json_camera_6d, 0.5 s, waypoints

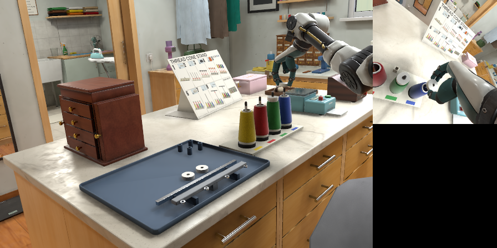R 357 -153 1216, 7 95 29, -58 -20 79, 29, tips 15 24 124, 24 67 125, 7 68 125, -10 43 56, -22 42 51. Base. Camera 416, -7 -95 -29
{"arm": {"position": [0.357, -0.153, 1.216], "rotation": [-0.812, 0.224, -0.540, -0.580, -0.202, 0.789], "gripper": 0.029, "thumb": [0.015, 0.024, 0.124], "index": [0.024, 0.067, 0.125], "middle": [0.007, 0.068, 0.125], "ring": [-0.010, 0.043, 0.056], "little": [-0.022, 0.042, 0.051]}, "base": [0.000, 0.000, 0.000]}

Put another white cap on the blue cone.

{"arm": {"position": [0.358, -0.142, 1.219], "rotation": [-0.811, 0.224, -0.540, -0.581, -0.202, 0.789], "gripper": 0.015, "thumb": [0.016, 0.034, 0.122], "index": [0.023, 0.062, 0.124], "middle": [0.006, 0.062, 0.123], "ring": [-0.010, 0.043, 0.056], "little": [-0.021, 0.041, 0.051]}, "base": [0.000, 0.000, 0.000]}
